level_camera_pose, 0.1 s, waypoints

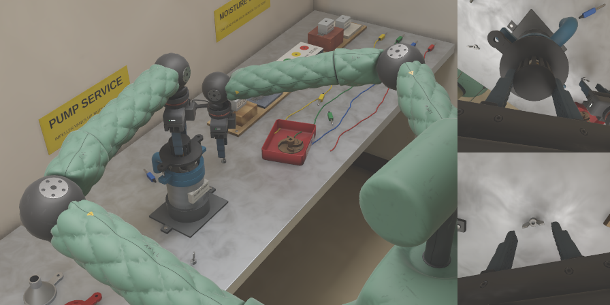R -91 1144 1539, 0 100 0, 10 0 100, 53. L -184 964 1327, -1 100 0, 11 0 99, 55. Camera 1199, -4 60 80, 100 6 0
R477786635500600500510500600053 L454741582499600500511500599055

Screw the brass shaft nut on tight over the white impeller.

L454742582500600500511500599045
